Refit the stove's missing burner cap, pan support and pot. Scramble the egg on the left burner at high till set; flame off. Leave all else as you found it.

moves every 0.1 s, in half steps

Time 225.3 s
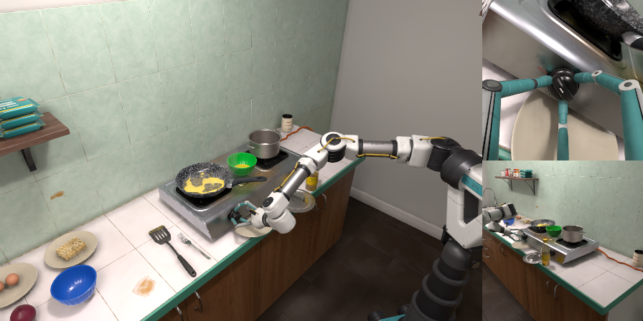C532 R489744515440550563571498570037t500477698i524512700m478513700e588662525

R504496496459534543500
R504496496459532543500
R504496496459534543500
R504496496457534543500e503514508
R504496496457534543500
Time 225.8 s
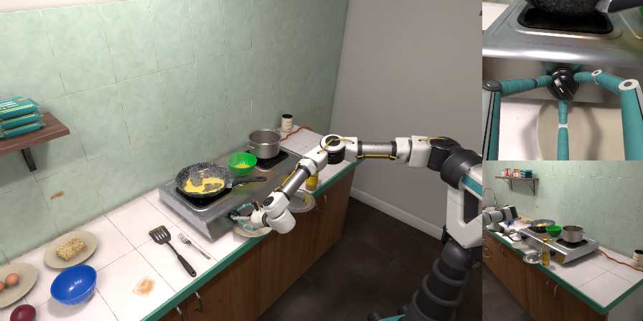C532 R489744515440550563580541544037t500477698i524511700m479513700e589666527

R504496496459532543500
R504496496459532543500
R504496496463530540500
R504496496468528536500
R504496496474520528500e502508502
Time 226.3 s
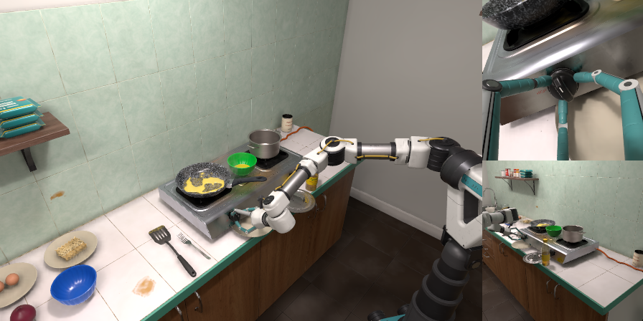C532 R489744515440550563569572509037t500477698i525511700m479513700e589669528

R504496496483514519500
R504496496489506511500
hold
hold
hold
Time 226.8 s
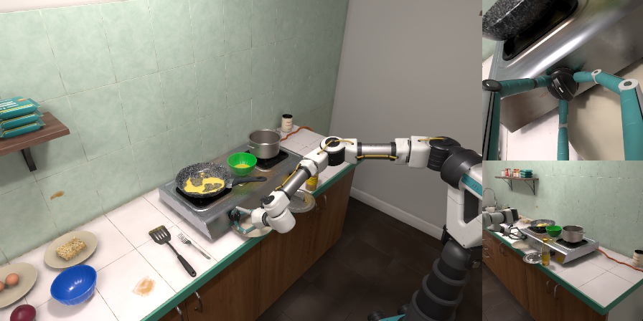C532 R489744515440550562563578498037t500476698i525510700m480513700e590669528

Rm524485490
Rt500511497i479492493m516489493
Rt500499500i493500498m502497498
Rt500490501i504506500m492503500
Rt500489501i505507500m489505501
